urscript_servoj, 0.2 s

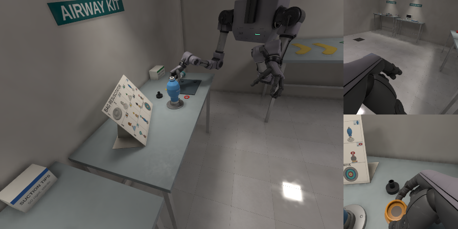R joints 6 4 111 -8 -71 72, 550 -307 96, 48 40 -78, 55 -83 -9, 24, tips 14 17 125, 22 69 126, 5 44 68, -11 40 60, -27 38 55. L joints 15 0 127 -25 -93 76, 518 341 243, 64 -19 -74, -28 -96 0, 96, tips 15 12 123, 26 -105 124, 5 -106 125, -16 -106 122, -40 -102 103. Torso joints 399. Base. Camera 1248 622 654, -45 -66 -60, -77 63 -12
servoj([0.1017, 0.0753, 1.9405, -0.1325, -1.2397, 1.2564]) # right
rq_move(190) # right
set_thumb([0.014, 0.017, 0.125]) # right
set_index([0.022, 0.069, 0.126]) # right
set_middle([0.005, 0.044, 0.068]) # right
set_ring([-0.011, 0.040, 0.060]) # right
set_little([-0.027, 0.038, 0.055]) # right
servoj([0.2656, 0.0013, 2.2089, -0.4436, -1.6159, 1.3202]) # left
rq_move(0) # left
set_thumb([0.015, 0.012, 0.123]) # left
set_index([0.026, -0.105, 0.124]) # left
set_middle([0.005, -0.106, 0.125]) # left
set_ring([-0.016, -0.106, 0.122]) # left
set_little([-0.040, -0.102, 0.103]) # left
set_torso([0.399])
set_base([0.000, 0.000, 0.0000])

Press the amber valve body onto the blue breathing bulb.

servoj([0.2059, 0.0810, 1.9985, -0.0490, -1.3861, 1.1537]) # right
rq_move(230) # right
set_thumb([0.016, 0.028, 0.123]) # right
set_index([0.022, 0.059, 0.123]) # right
set_middle([0.005, 0.044, 0.064]) # right
set_ring([-0.011, 0.041, 0.057]) # right
set_little([-0.027, 0.039, 0.053]) # right
